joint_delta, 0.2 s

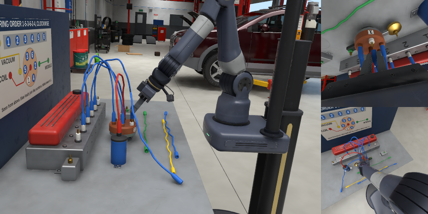R joints -20 25 115 -63 19 87, 487 90 956, 57 -10 -82, 16 99 0, 14. Torso joints 518. Base. Camera 456 1227 1293, -6 -96 -27, -100 5 6

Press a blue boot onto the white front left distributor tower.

R500503501487497514486 B500500500
